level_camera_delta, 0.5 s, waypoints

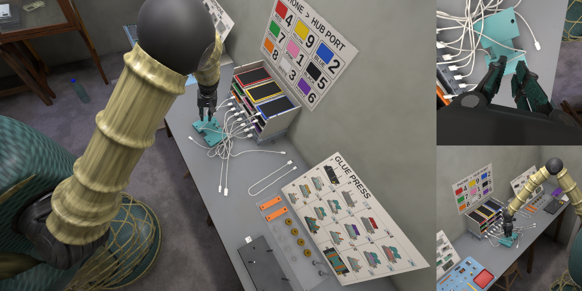R 24 817 606, 1 100 1, -100 1 -4, 21. Base. Camera 943, 9 87 48, 100 -10 0

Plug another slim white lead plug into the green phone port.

R455556430492425498500 B500500500
